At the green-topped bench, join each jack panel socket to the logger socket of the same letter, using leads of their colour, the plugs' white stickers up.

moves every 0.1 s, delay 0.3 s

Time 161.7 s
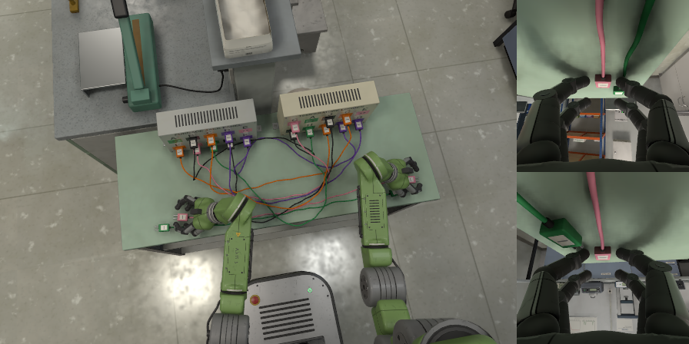C576 R623780320573568506492500600036t518474647i518526647m482526647r482474647e580740239 L443780289427568502497500400035t518525646i518474646m482474647r482526647e484739210

R499500499500501500500t500505500i500495500m500495500 Li500504500m500505500r500495500
Rt500505500i500495500m500495500r500506500 Lt500496500i500504500m500505500r500495500
R500500499500500500500t500505500i500494500m500495500r500506500 Lt500496500i500504500m500505500r500495500
Rt500505500m500495500r500506500 Lt500496500i500504500m500505500r500495500
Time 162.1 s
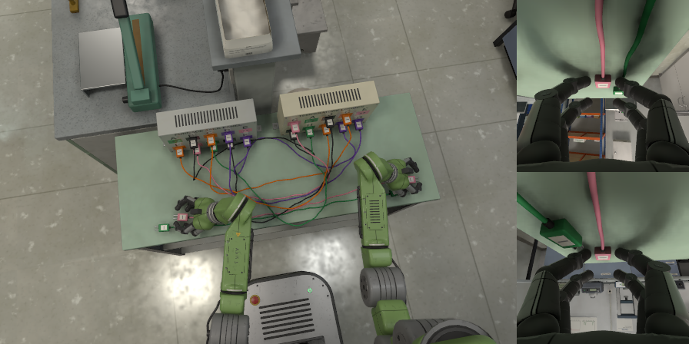C576 R623780320573568506492500600030t518478647i518524647m482523647r482478647e580740239 L443780289427569502497500400031t518523646i518476646m482477647r482523647e484739211

Rt500505500i500494500m500495500r500506500 Lt500496500i500504500m500505500r500495500
Rt501500500i500499500m500494500r500506500 Lt500496500i500504500m500505500r500495500
Rt500499500m500494500r500506500 Lt500501500i500500501m500505500r500495500
Ri500499499m500494499r500506499 Lm500505500r500495500
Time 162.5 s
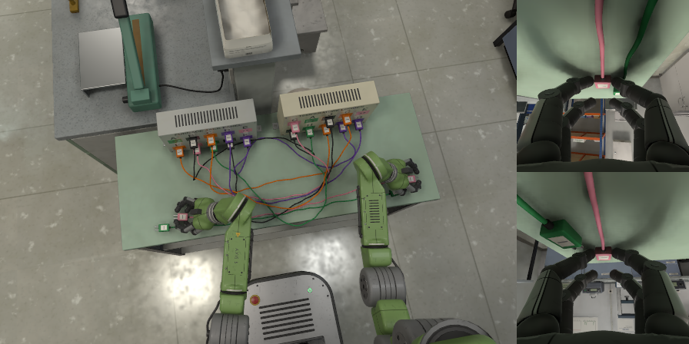C576 R623780320573568506492500600021t518483647i518520647m482517647r482485647e580740239 L443780289427569502497500400023t518518646i518480646m482483647r482517647e484739210

Rm500494499r500506499 Lm500505500r500495500
Rm500495500r500505500 Lm500505500r500495500
Rm500496500 Lm500505500r500495500
Rm500496500 Lm500505500r500495500
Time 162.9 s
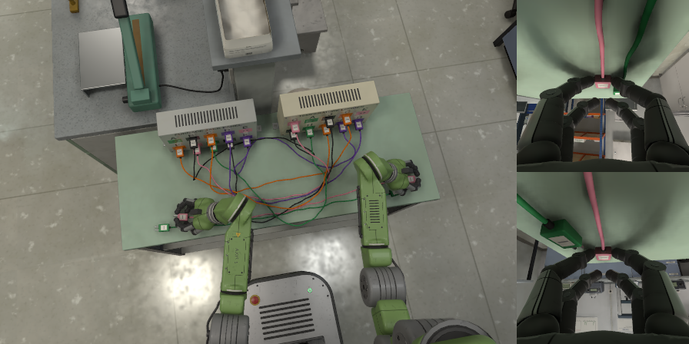C576 R623780320573568506492500600022t518482647i518520647m482511646r482492647e580740239 L443780289427569502497500400023t518519646i518480647m482489647r482512647e484739210

Rt500510496i500486495m500488494r500513493 Lt500491497i500515495m500512494r500488494
Rt500519491i500473488m500476485r500525484 Lt500481492i500528487m500524485r500476485
R500499499t500522490i500470486m500472482r500529481 L499499499t500478490i500532484m500528481r500472481
R500494499t500515494i500479491m500481489r500520488 L500494499t500485494i500522491m500520489r500480489
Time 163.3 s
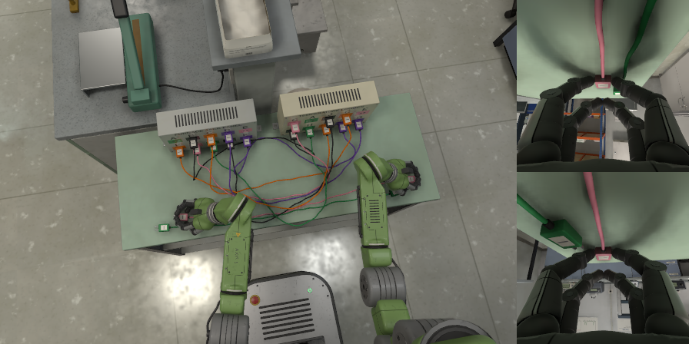C576 R623780320573568506492500600022t518482647i518520647m482507647r482494648e580740239 L443780289427569502497500400023t518519646i518480647m482493647r482507647e484739210

R499488500500499500500t500510496i500484494m500486493r500515492 L501487500500501501500t500489496i500516494m500514493r500486493
R498480501500496500500 L503480502500504501500
R496475502500492500500m500486493 L506475505500508500500
R492473505500487500500t500511496 L511472509500512500500
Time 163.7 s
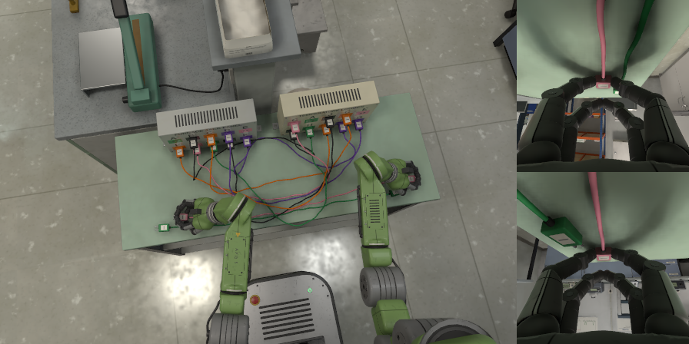C576 R623779320573568506492500600018t518485646i518518646m482506646r482496646e580740239 L443778289427569502497500400018t518517646i518483646m482495646r482505645e484738210

R489474508500483500500 L516471513500514500500
R486474512500482499500 L519471518500516500500
R484474514500482499500 L522472521500517500500
R483474515500481500500 L522474522500516500500
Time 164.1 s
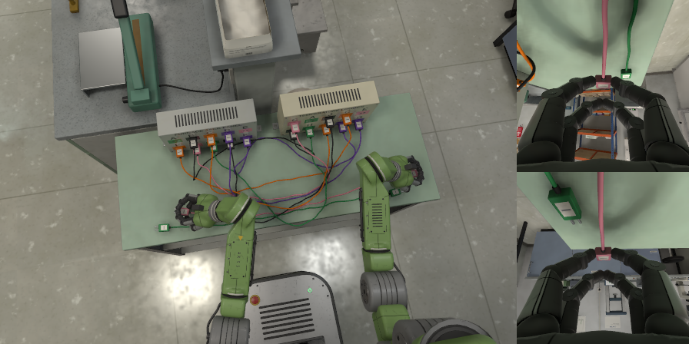C576 R620768323571569517477500597018t518484646i518518646m482506646r482496646e580738237 L447768292428568512483500401018t518517646i518483646m482495646r482506646e485737209

R483476515501481500500 L523477522500516500500
R483480515501481500500 L523483522501516500500
R483486515500481500500 L523490521501517499500
R483492515500482500500 L522496521500517500500t500487495i500518493m500516492r500484492
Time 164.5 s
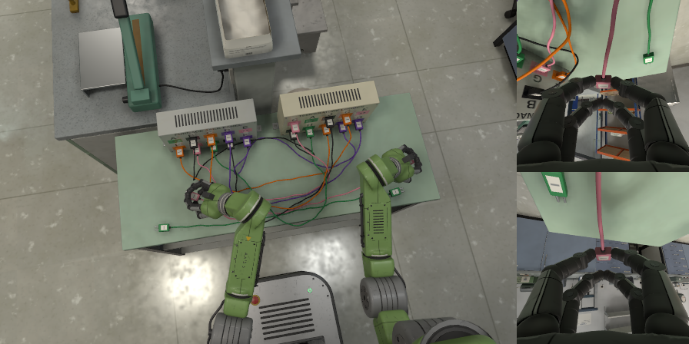C576 R613757330564568536451500587018t518484646i518518646m482506646r482496646e579737234 L456756302433568529460499408018t518517646i518483646m482495646r482506646e486734210

R483497515500482500500 L522498522500517500500
R483499516500481501500 L523499522500516500500
R483499515501481501500 L523500521500516499500t500485494i500521491m500519489r500481489
R483499515501481500500t500513495i500483494m500484492r500517491 L523500522501517499500t500482493i500525489m500523487r500477487
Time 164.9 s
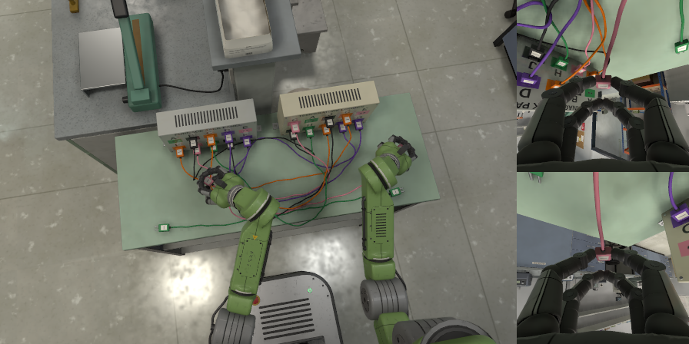C576 R605753337552568552429501570018t518484646i518518646m482506646r482496646e579737233 L466752313442568545439499421018t518517646i518483646m482495646r482505646e487734213

R483499514500481500500 L523499521501517500500t500480491i500528486m500526484r500474484
R483499514500481500500t500511496i500485495m500486493r500515492 L522499521501517500500t500478490i500531484m500528482r500472482
R483499513500481500500i500484494 L522500520500517499500t500476488i500534482m500531479r500469479
R484499512500481500500t500512495i500482493m500484492r500517491 L522500519500517499500
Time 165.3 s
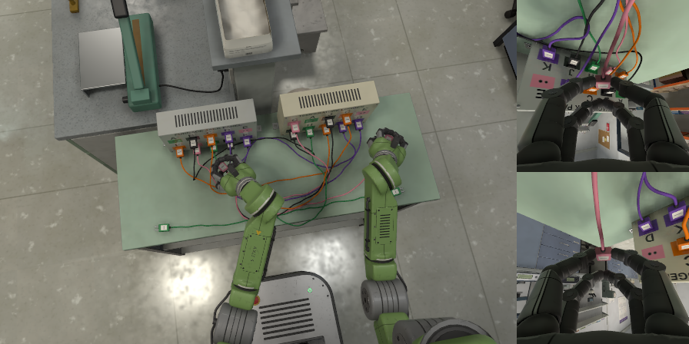C576 R597753344535568564412500547018t518484646i518518646m482506646r482496646e580737232 L477752323455568557421500438018t518517646i518483646m482495646r482505645e488734216

R485500510500481500500t500511496i500484494m500486493r500515492 L521499517501516500500
R487500509501481501500t500513494i500480492m500482491r500518490 L518499515501516500500
R490500508501481501500t500511496i500484494m500486493r500515492 L515500514500516500500
R493503507500482500500t500512495i500482493m500484492r500517491 L510504511500514500500t500479490i500531484m500528482r500472482
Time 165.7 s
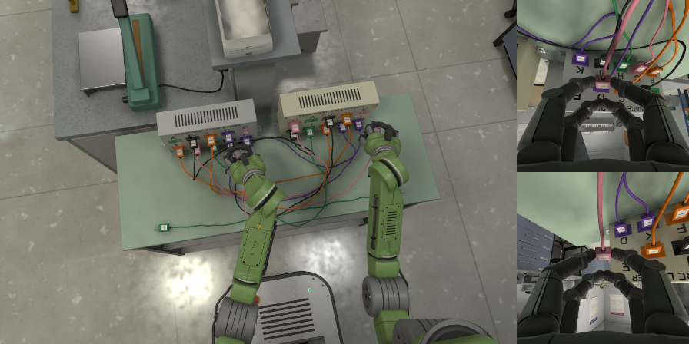C576 R590753351516569571402501521018t518484646i518518646m482506646r482496646e581737234 L487753333470569567409500460017t518516646i518483646m482495645r482505645e489734219

R496506506500484500500t500511496i500484494m500486493r500515492 L505506509500510499500t500485494i500523490m500521489r500480489
R498506504500488500500 L501506505500505499500t500488495i500519492m500517491r500483491
R499503502501492500500 L500504502t500490496i500516494m500514493r500486493
R499501500500496500500 L499502500501501500500t500489496
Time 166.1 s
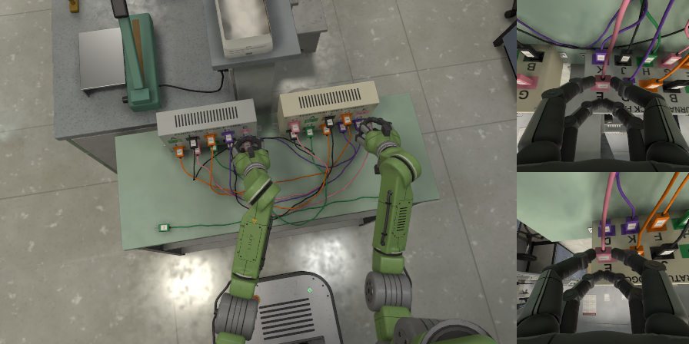C576 R585753354498568573400500497018t518484646i518518646m482506646r482496646e582737236 L493753338484568571402499478017t518516646i518483646m482495645r482505645e489734222

hold
hold
hold
R500501503500501500500 L499501503499500500500
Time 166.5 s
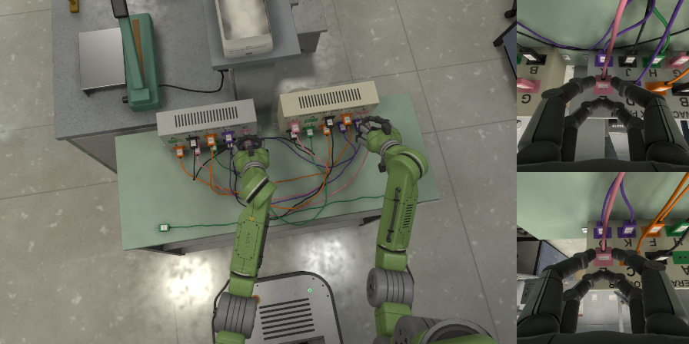C576 R584756356488568572401500483018t518484646i518519646m482506646r482496646e584737238 L493756340488568572401500483018t518517646i518483646m482495646r482505646e488735222

R500504507499502500500 L498503507498501500500
R500503508 L498502508
R499501506 L498500507
R499498505 L499499505
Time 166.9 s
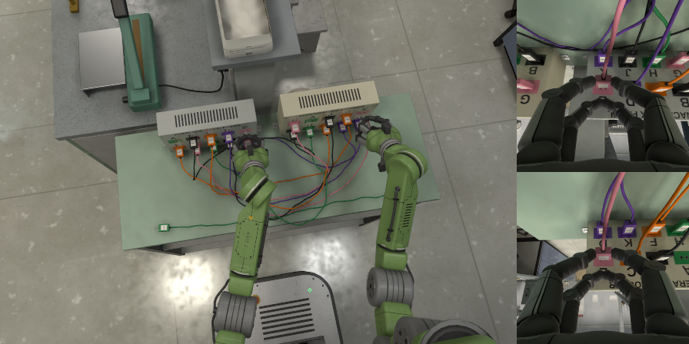C576 R585756357489569572401500484018t518484646i518519646m482506646r482496646e584737238 L493756341488569572401500484018t518517646i518483646m482495646r482506646e488735223

R499499504501500500500 L499499504502500500500
R499499502508500501500 L499500501508500501500
R499500500515500502500 L499500499515500502500
R500499497519500502500t500512495i500482493m500484492r500517491 L500500497519500502500t500487495i500517494m500516492r500484492
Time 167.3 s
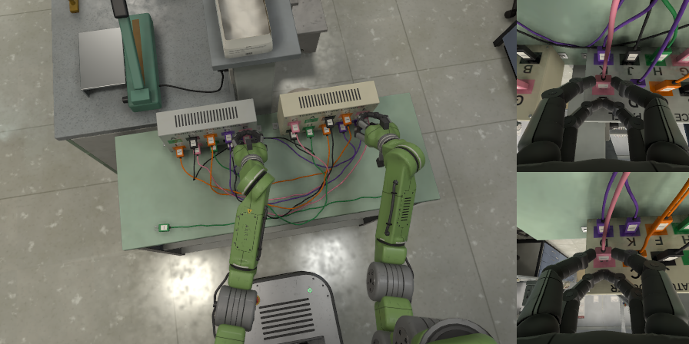C576 R584757360489569571401500485018t518484646i518519646m482506646r482496646e584737242 L493756345488569571401500484018t518517646i518483646m482495646r482506646e488734226

R500499496520500502500 L500499497520500503500
R500500496520500503500 L500500497520500503500
R500500497518501503500t500515494i500479492m500481490r500520489 L500500497518500503500t500489495i500516494m500514493r500486493
R500499499512501502500t500511496i500484494m500486493r500515492 L500500499511500502500t500487495i500518493m500516492r500484492
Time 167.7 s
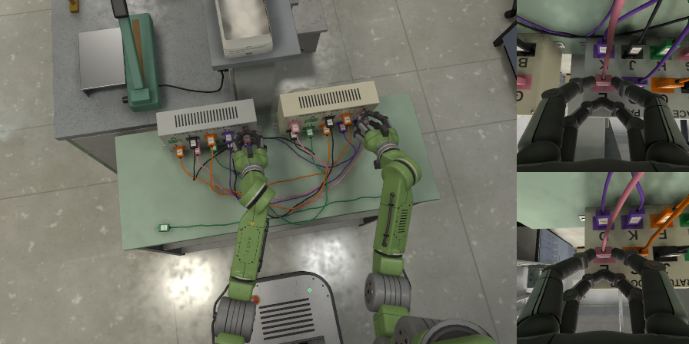C576 R584757361488555582401500485018t518484646i518518646m482506646r482496646e583742235 L492756345487555582401500484018t518517646i518483646m482495646r482505646e488739219

R499500501 L500500501t500489496i500516494m500514493r500486493
R499499504 L499499504502500500500
R499499506 L499499505
R498499507t500512495i500482493m500484492r500517491 L498499507
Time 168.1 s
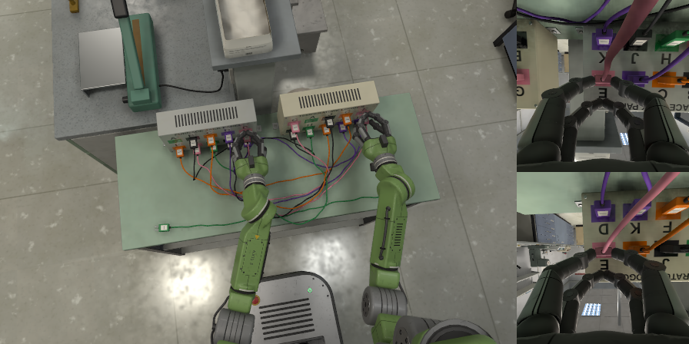C576 R584756360487533593401500486018t518484646i518519646m482506646r482496646e583748226 L492756345485534593401500484018t519517646i518483647m482495646r482506646e487745212

R498499508t500515494i500479492m500481490r500520489 L498499509t500486494i500520492m500518491r500482491
R498499509t500517492i500475489m500477487r500523486 L498500509t500484493i500523490m500521488r500479488
R498499510t500519491i500472488m500474485r500526484 L498499511t500481492i500526489m500524486r500476486
R498499510t500521490i500469485m500472482r500529481 Lt499479490i500529486m500527483r500473483
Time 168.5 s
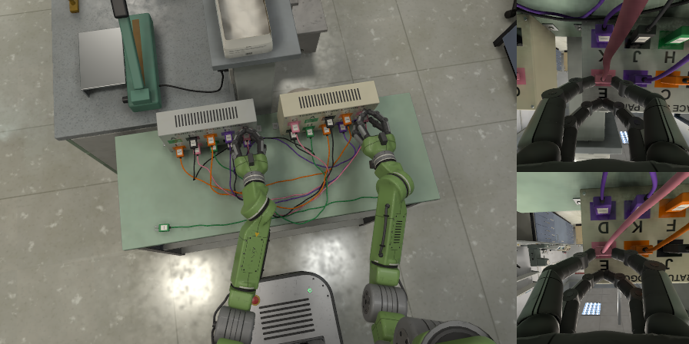C576 R584756362486533593401500486018t519484646i518518646m482506646r482496646e583748228 L492756347485533593401500484018t519517646i518483646m482495646r482506646e487745213

Rt500523488i500466483m500469479r500532478 Lt499478490i500533483m500530481r500470481
R499499506 L499500506t499477489i500534481m500531479r500469479
R499499502i500467483 L500499503i500534482
R499499502 L499499503
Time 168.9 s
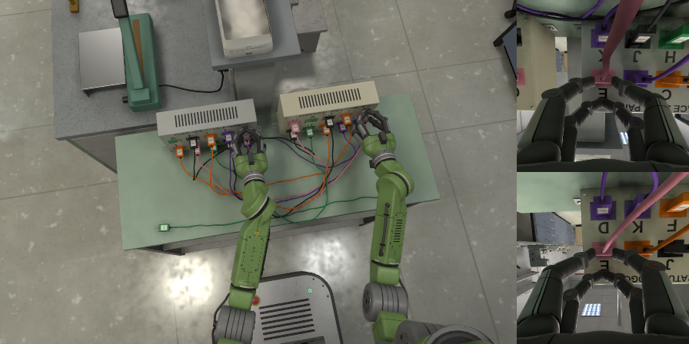C576 R584756363487534593401500486017t519485646i518518645m482506645r482496646e583747230 L492756347485534593401499484017t519516645i518483646m482495645r482505645e487745215

L499499503
hold
hold
R499499502t500512495i500482493m500483491r500517491 L499499503t500488495i500519493m500517491r500483491
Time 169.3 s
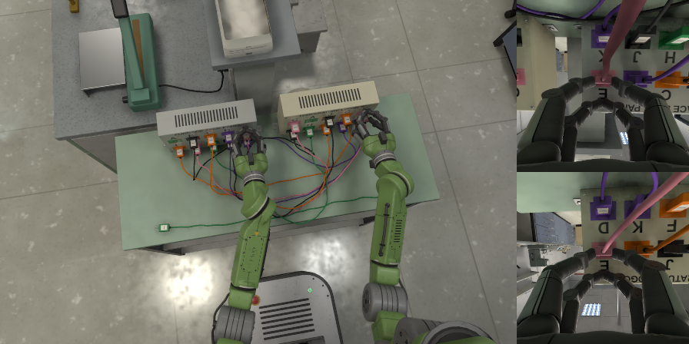C576 R584756363486533593401500486017t519485646i518518645m482506645r482496646e583748229 L492756347485533593401500484017t518516646i518483646m482495645r482505645e487745214

R499499501t500501500i500499500m500499500r500501500 L500499502t500499500i500501500m500501500r500499500
R499499500t500499500i500501500m500501500r500499500 L500498501t500501500i500499500m500499500r500501500
R500498499500500500500t500499500i500501500m500501500r500499500 L500498499500500500500t500501500i500499500m500499500r500501500
R500495496497500499500t500499499i500501500m500501499r500499499 L500495496497500499500t500501499i500498499m500499499r500501499
R501492492492500499500t500498500i500502500m500502500r500498500 L500492492493500498500t500502500i500498500m500498500r500502500
R502490485488501499500t500491500i500509500m500513500r500488500 L500491486489500498500t500509500i500491500m500487500r500513500
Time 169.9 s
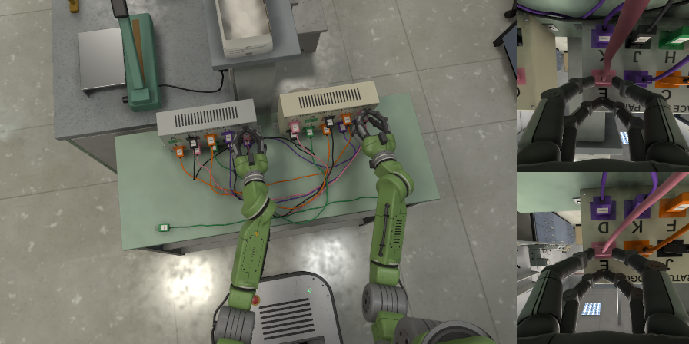C576 R584756362486533593401500486020t519483646i518520646m482507646r482494647e583748228 L492756347485533593401500484020t519518646i518482646m482494646r482507646e487745214

R503491480485503498500t499489500i500510500m500517500r500481500 L499492481486499498500t500510501m500482501r500517501
R504495477486507498500t499493500i500507500m500514500 L495495476487497498500t500506501i500495501r500515501
R505498477489511499500t500499500i500501500r500490500 L489497474489493498500t500500501
R506499478492514500500i500498501m500504501 L481499475491488498500t500498500r500504500
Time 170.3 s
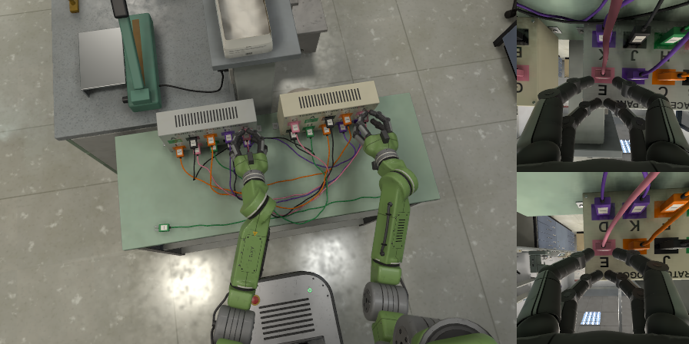C576 R584754360487543590401500486027t519480646i518523646m482511646r482491646e583745229 L492754344486542590401500484027t519522646i518479646m482490646r482511646e487743213

R508499480493516500500i500497501 L476500476493484498500
R508499482493517501500 L472500476495482498500m500499500
R508499482494517501500 L470499476495482498500
R509500480494517501500 L468499475495481498500
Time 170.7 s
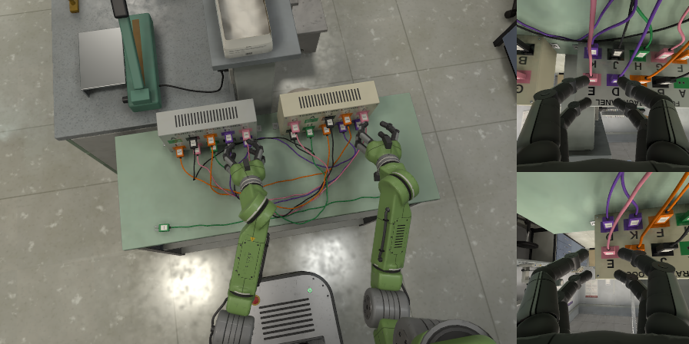C576 R587753350501557582400500501039t519473646i518529646m482525646r482475646e582742225 L488753334479557580403500474038t519527647i518473647m482475647r482525647e487739211

R510499480494517501500 L467500473496481498500
R509499480496517501500 L467499473496481498500
R509499479498517501500 L467500473496481498500
R509500479499517501500 L467500472497481498500
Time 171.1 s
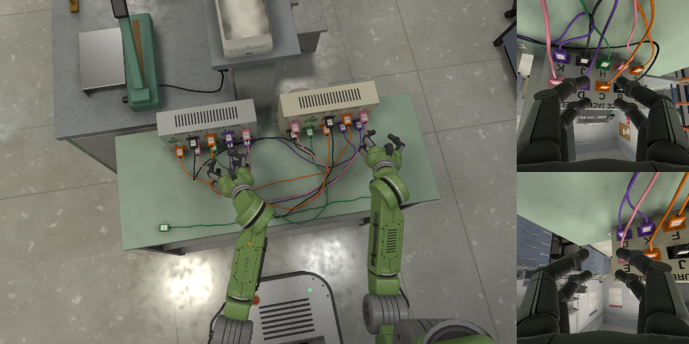C576 R592754341520565574403500526037t519474646i518527647m482526647r482474646e581740223 L475753323462563567413501450037t519526646i518474647m482474647r482526647e486738209

R509499479500517500500 L467500471498480499500
R510499479500517500500 L467501472499480500500
R510500479500517500500 L468505472500481500500
R510504478499518500500 L467509471500481500500
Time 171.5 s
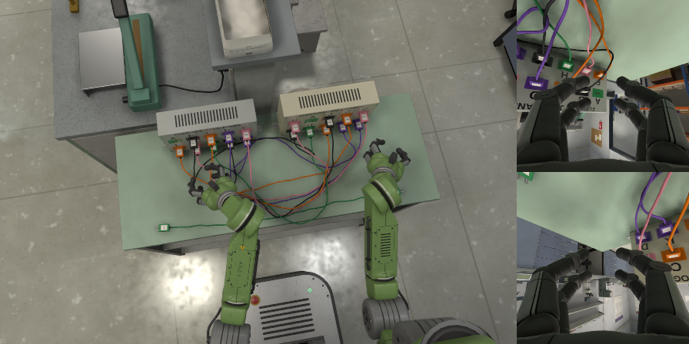C576 R596753334534568565412500547037t519474646i518526647m482526647r482474646e580739221 L462753312450568554427500431037t519526646i518474647m482474647r482526647e485736206

R509508479499517500500 L468513471500480501500
R509514479500517500500 L471517472500481501500
R509519479500517500500 L474519473500481500500
R508522480500517500500 L479519476500481500500
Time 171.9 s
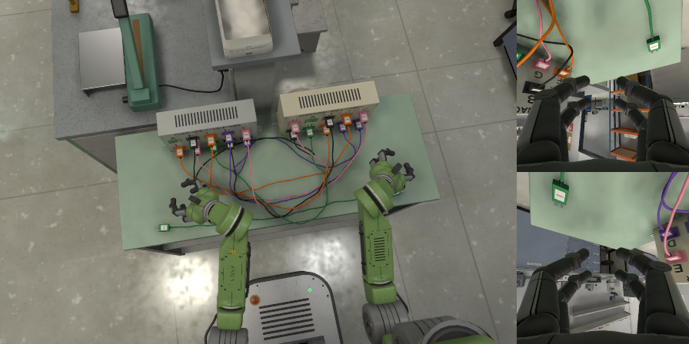C576 R601754323551568552429500570037t519474646i518526647m482526647r482474646e580738219 L446755298436569535452501412037t519526646i518474647m482474647r482526647e484736203

R506523482500517500500 L484518481500481501500
R504523486500516500500 L489518485499482501500
R503521490500515500500 L494517489499483500500
R502515494499512500500 L498513493500487500500
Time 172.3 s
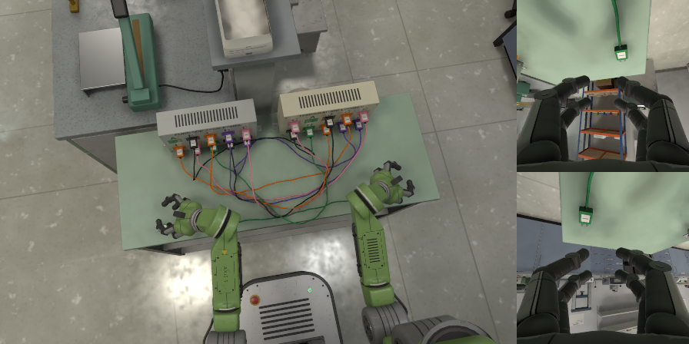C576 R605762314563568538449500586037t519474646i518526647m482526647r482474646e580739217 L435763287429569516479501402037t519526646i518474647m482474647r482526647e483737202

R501509497499507500500 L500508497500491500500
R500504498500503500500 L500503498
hold
L500500498
